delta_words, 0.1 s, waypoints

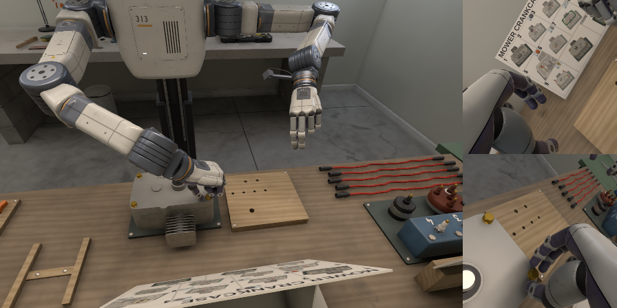R -50 485 425, 3 100 2, 87 -3 49, 18, tips 15 30 124, 24 63 125, 6 63 126, -10 40 66, -21 39 59. L 196 387 539, 15 94 -30, 29 25 92, 50, tips 15 -15 124, 24 -79 126, 6 -79 125, -10 -40 66, -21 -39 60. Base. Camera 604, 2 63 77, 100 -3 0

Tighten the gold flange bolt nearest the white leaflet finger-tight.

R right 1 down 2 ccw 20i500500500m500499500r500500500l500501500 L right 1 tipaway 0 open 1t500500500i500500500m500499500r500500499l500500500 B500500500
